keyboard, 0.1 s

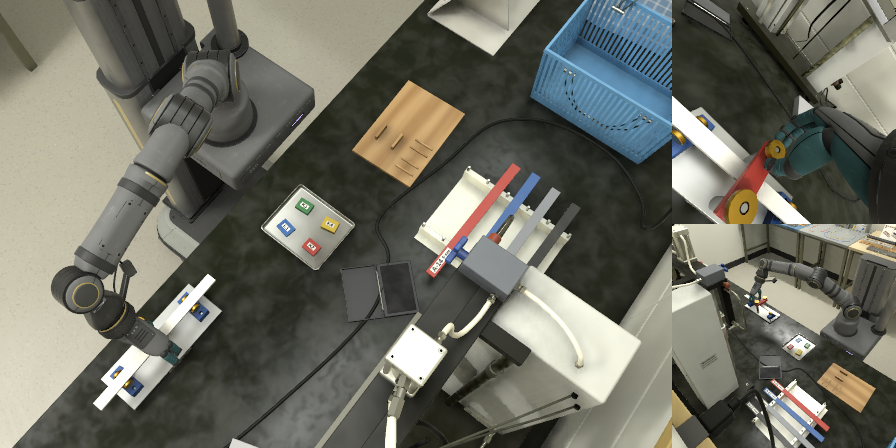R -306 1165 227, -1 100 0, 81 0 -59, 26, tips 14 19 104, 20 58 105, 6 57 105. Base. Camera 1222, 0 93 37, 100 0 0

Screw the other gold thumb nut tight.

> a1 e11 x20 thumb 0 4 -1 index 0 -2 -1 middle 0 -2 -1
